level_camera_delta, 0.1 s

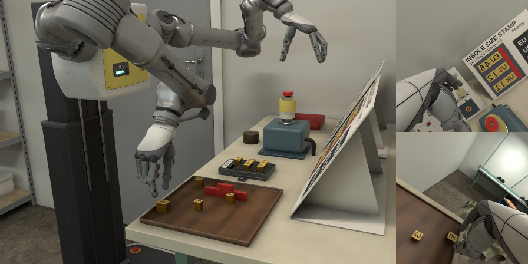R -104 374 842, 0 100 0, -50 0 -86, 14, tips 15 30 134, 16 72 136, 7 47 80, -11 43 71. L 322 131 1255, 0 100 0, -88 0 47, 104, tips 9 10 133, 25 -112 135, 6 -113 135, -11 -113 131. Base. Camera 435, -1 28 96, 100 4 0

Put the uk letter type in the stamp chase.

R501504499500500500499t499500500i500500500m500500500r500500500 L500500500500500500500 B500500500
